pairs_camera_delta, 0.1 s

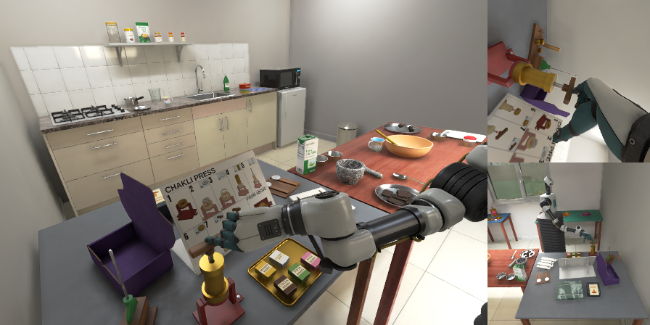R -28 154 533, -58 11 81, -77 25 -58, 67, tips 15 -9 124, 11 102 124, 6 43 74, -10 40 66, -21 39 60. Base. Camera 594, -5 -91 -41

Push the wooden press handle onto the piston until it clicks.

position x=+2 y=+14 z=+10 rotation rx=+0.8 ry=+1.2 rz=-1.7 grip=-1 thumb thumb_x=+0 thumb_y=+0 thumb_z=+1 index index_x=+11 index_y=-1 index_z=+2 middle middle_x=+0 middle_y=+0 middle_z=+0 ring ring_x=+0 ring_y=+0 ring_z=-1 little little_x=+0 little_y=+0 little_z=+0 | base forward=+0 left=+0 turn_left=+0.0
